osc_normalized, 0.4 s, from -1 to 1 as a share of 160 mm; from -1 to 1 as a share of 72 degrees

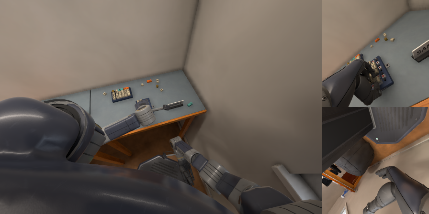R 108 -149 656, -73 -62 27, -19 -19 -96, 96, tips 15 -12 123, 21 106 124, 4 106 125, -13 107 122, -28 104 102. L 374 217 836, 5 4 -100, -79 -61 -6, 5, tips 18 -32 107, 18 -59 109, 6 -44 66, -10 -41 59, -21 -41 53. Base. Camera 96 24 1438, 49 18 -86, 34 -94 0

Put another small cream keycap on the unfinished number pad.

[0.000, 0.000, 0.000, 0.000, 0.000, 0.000, -1.00, 0.000, 0.000, 0.000, 0.000, 0.000, 0.000, 0.000, 0.000, 0.000, 0.000, 0.000, 0.000, 0.000, 0.000, 0.000, 0.002, -0.005, -0.040, -0.001, 0.000, 0.044, 1.00, 0.000, 0.000, 0.000, 0.000, 0.000, 0.000, 0.000, 0.000, 0.000, 0.000, 0.000, 0.000, 0.000, 0.000, 0.000, 0.000, 0.000, 0.000]
